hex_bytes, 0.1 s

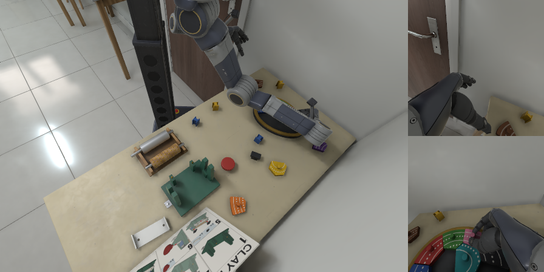R 456 680 528, -30 70 65, 91 0 42, 3, tips 16 34 125, 16 60 125, 7 44 70, -10 41 63, -21 40 57. L 224 574 840, 70 69 -19, -26 0 -97, 96, tips 15 12 123, 21 -106 124, 4 -106 125, -13 -107 122, -28 -104 102. Base. Camera 1522, 5 87 50, 100 -5 0

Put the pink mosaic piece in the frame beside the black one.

7F37F880E800800800FF9800800800800800800800800800800800800800800800800800800800800800000800800800800800800800800800800800800800800800800800800
